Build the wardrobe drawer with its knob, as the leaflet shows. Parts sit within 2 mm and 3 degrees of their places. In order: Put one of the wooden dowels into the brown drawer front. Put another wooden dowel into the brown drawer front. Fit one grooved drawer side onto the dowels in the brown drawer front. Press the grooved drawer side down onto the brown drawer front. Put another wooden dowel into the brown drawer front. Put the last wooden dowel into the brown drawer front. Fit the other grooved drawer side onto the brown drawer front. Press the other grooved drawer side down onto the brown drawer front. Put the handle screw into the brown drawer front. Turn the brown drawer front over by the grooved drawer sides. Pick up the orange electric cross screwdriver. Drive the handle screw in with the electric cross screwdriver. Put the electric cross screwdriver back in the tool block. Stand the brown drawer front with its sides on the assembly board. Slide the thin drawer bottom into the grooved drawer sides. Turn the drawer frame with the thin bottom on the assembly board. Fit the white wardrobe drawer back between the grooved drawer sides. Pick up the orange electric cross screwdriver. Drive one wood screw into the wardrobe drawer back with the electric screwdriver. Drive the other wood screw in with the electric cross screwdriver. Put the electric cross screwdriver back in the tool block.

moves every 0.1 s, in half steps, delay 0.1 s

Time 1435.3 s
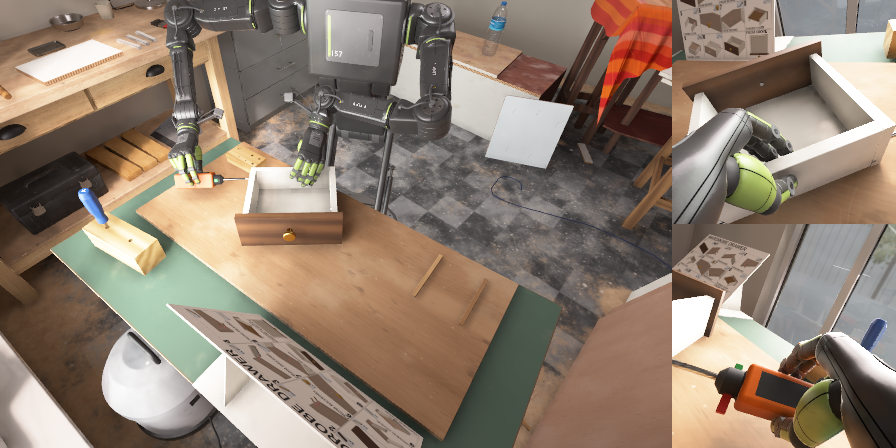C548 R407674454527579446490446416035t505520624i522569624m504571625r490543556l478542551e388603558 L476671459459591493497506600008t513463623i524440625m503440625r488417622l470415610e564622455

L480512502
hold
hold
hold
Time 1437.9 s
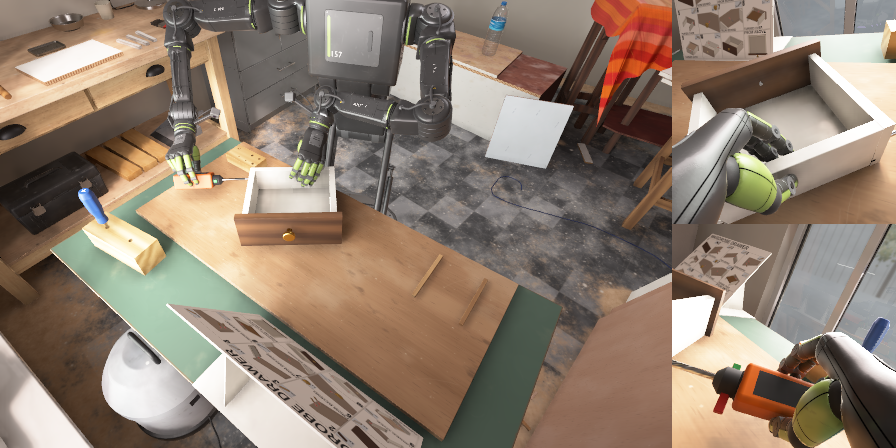C548 R406674454529580448491448415035t508520624i523569625m505571625r490543556l478542551e387602558 L476671459458591494498505600008t515463623i524440626m503440625r488417622l470415610e565623455

R488496500 L502500502
R484496502 L504500502
R484496504 L504500502
R486496502t509548479m500478491 L506498502
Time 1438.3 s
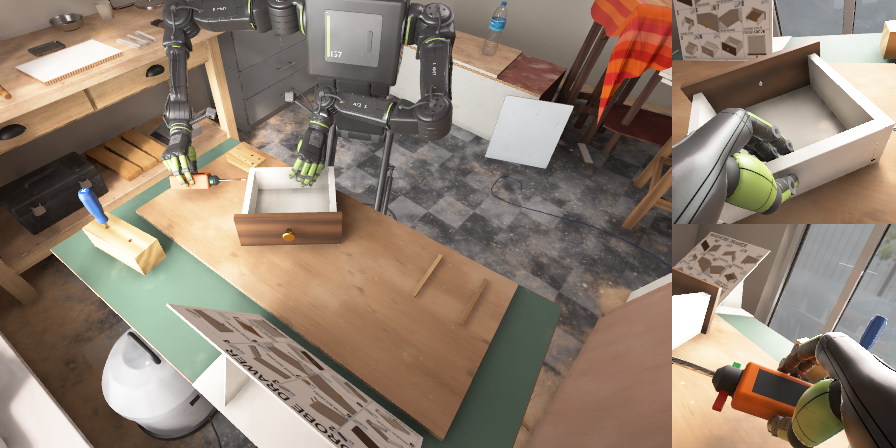C548 R403674453529580448491448415035t509520624i523569625m505571625r490543556l478542551e387602558 L476671459458591494498506600008t515463623i525440626m503440626r488417622l470415610e565622455

R492496502
R498494502
hold
hold
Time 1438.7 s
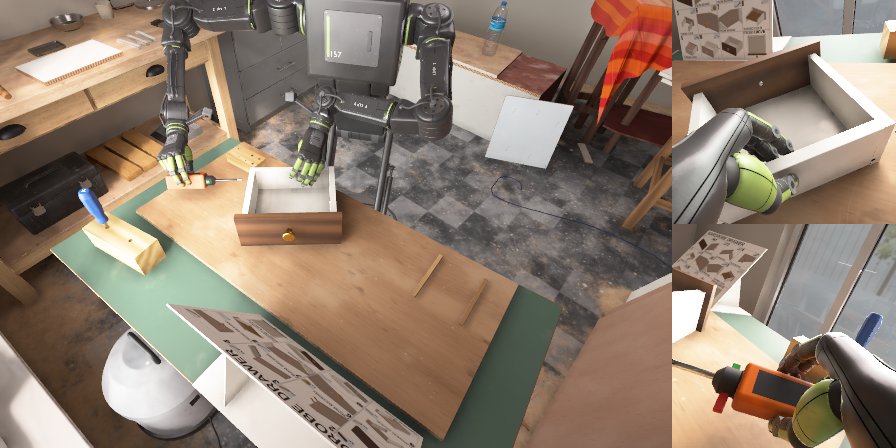C548 R400674454529580448491448415035t508520624i523569625m505571625r490543556l478542551e387602558 L476671459458591494498506600008t515463623i525439626m503440626r488417622l470415610e565622455

hold
R500482498500500502500 Lt502478490i497513495m501507497l500498500
R494468494498498504500 Lt499500500i500501500m500501500l499500500
R488452482494496510500 Lt500502500i500498500m500498500r500498500l500498500
R482444468492494518500 Lt500504500i501496500m500496500r500495500l500497499
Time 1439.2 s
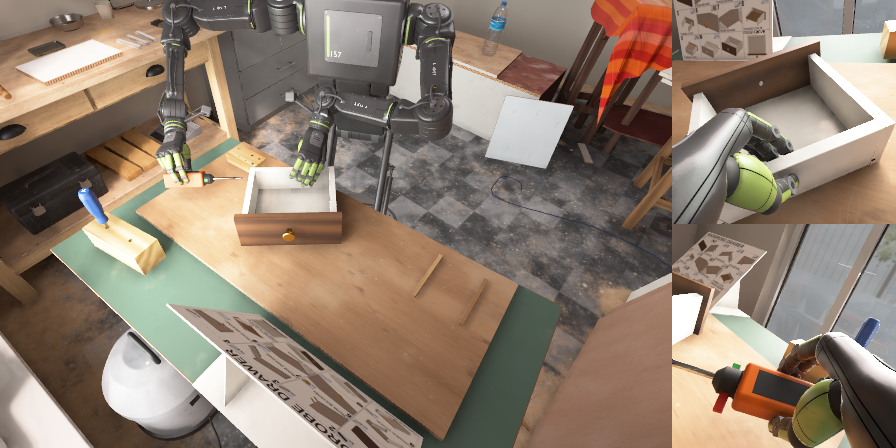C548 R399671453528581448492447415035t508520624i523569625m505571625r490543556l478542551e387601559 L476671459458591494498506600010t515464623i524438626m504439626r488417622l470414610e566622455

R481442456490492524500 Lt500510500i500490499m500490499r500489500l500491497
R481444450490490528500e498484466 Lt499517501i499486499m500487499r500490500l501490496e498500500
R483446448494492530500 Lt500512501i497491499m500491499r499496499l502494498
R485444448498494532500 Lr499503499l502500500
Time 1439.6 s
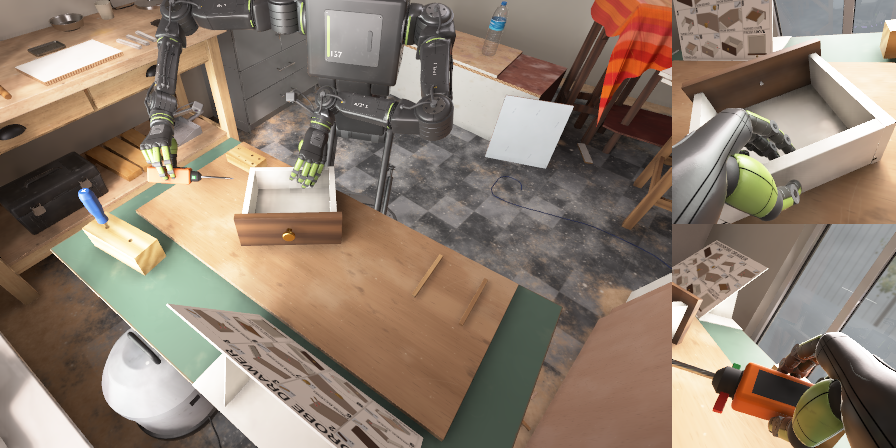C548 R394660443517581443507442419035t508520624i523569625m505571625r490543556l478542551e387599555 L476671459458591494498506600030t515474623i525429625m503429625r488407622l470406608e566622455

R487450454500498534500t509548479 Li498501500r500507500l501505502
R489452456502502534500 Lr500509500l501507502
R491456458504506532500 L504494502i499501500r500509500l500508502
R493456458506508532500 L506488502r500509500l500508501
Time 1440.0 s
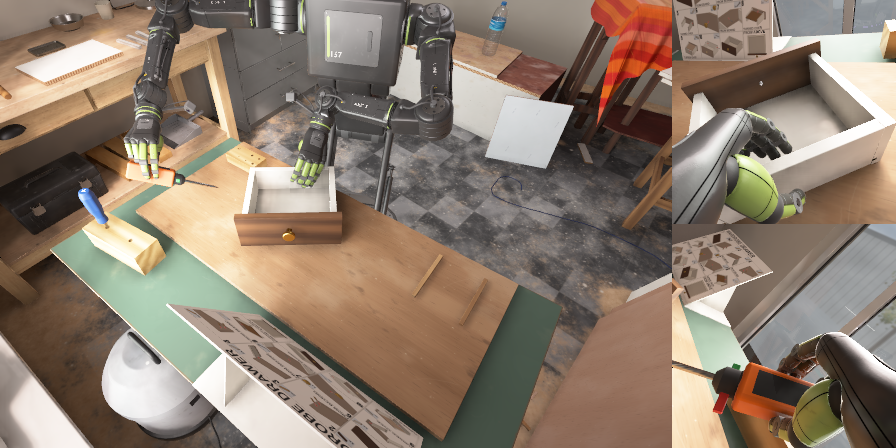C548 R390649432498582443523445420035t507520624i523569625m505571625r490543556l478542551e388594548 L476671459458591494498506600040t515480624i522426625m503425625r488413622l472409609e566622455

R494460460506508534500 L510484502r500509500l500508500
R496460462506508534500 L510482504l499506500
R496464466506510532500 L510480504l500505500
R496464466504512530500 L512478504t500501500l500504500
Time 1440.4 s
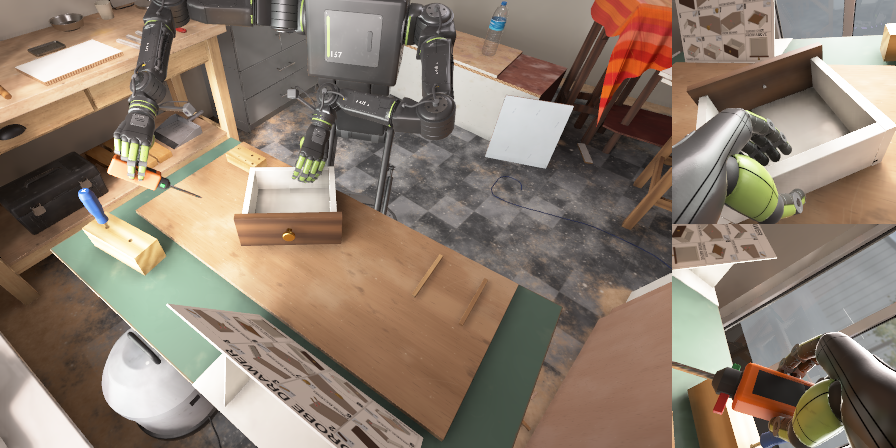C548 R387642423474581448531456416035t507520624i523569625m505571625r490543556l478542551e389586539 L477668459458591494499506600040t515480624i521426625m503425625r488424622l472419609e567620454

R498468468504514530500e512488460 L512478502
R498468468506514532500e513498458 L512478502
R498468466506514532500 L512476504
R498468468504514532500 L514474504
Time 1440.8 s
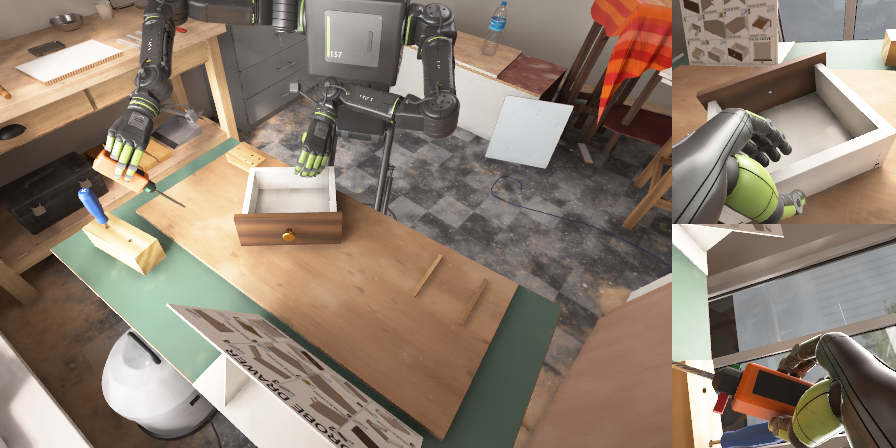C548 R385635415451574455531467411035t507520624i523569625m505571625r490543556l478542551e392583531 L479664459458591494498506600040t515481624i521426625m503425625r488425622l472423609e568618453

R500468468504514532500e521496452 L516470504
R500470470504514530500e523498450 L518464504e508476494
R498474470502514530500t508547480e527494448 L520460504e510472494
R498472470500514532500 L520460504
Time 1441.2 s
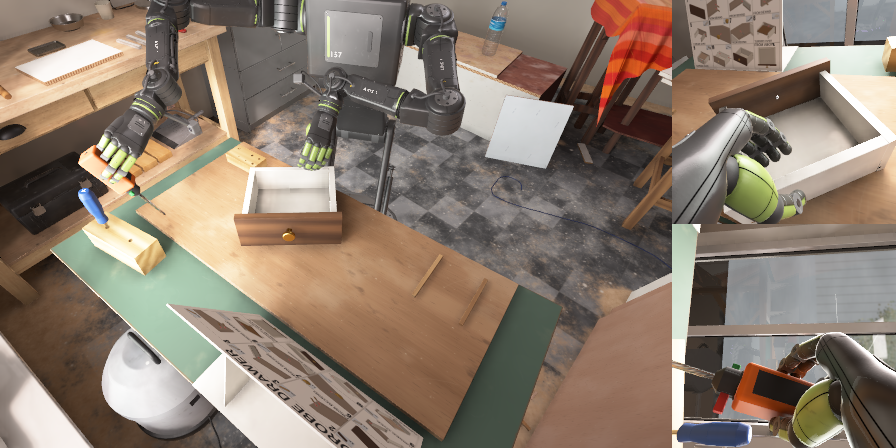C548 R383629408430562464528477407035t507520624i523569625m505571625r490543556l478542551e396582521 L482657460458591494498506600040t515481624i521426625m503425625r488425622l472423609e570615452

R500474470502514532500 L518460504
R500472470502514532500 L520460504
R498474472502514530500e533516450 L520460504
R498480474502514528500 L520460504
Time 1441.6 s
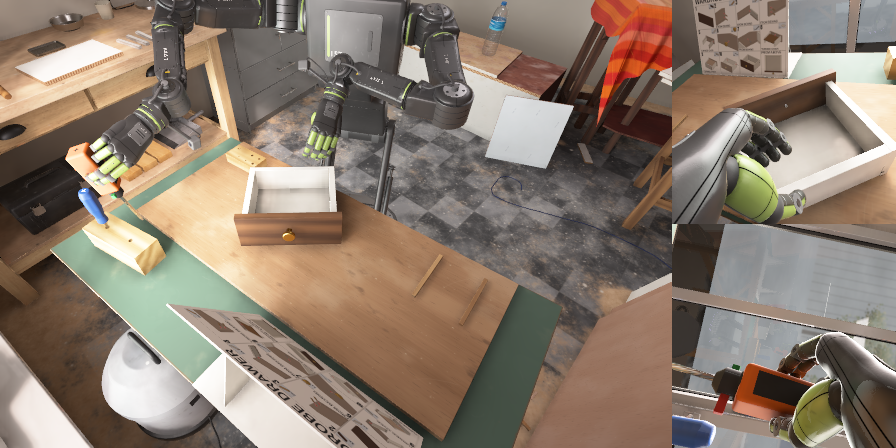C548 R381623400412541474522485404035t507520624i523569625m505571625r490543556l478542551e405582507 L487648460458591494498506600040t515481624i521426625m503425625r488425622l472423609e574609451

R500492480502512524500 L520460504e510474498
R502502486500508518500 L520460504e512474498
R502518494 L518462504e512476498
R502528500 L516464504
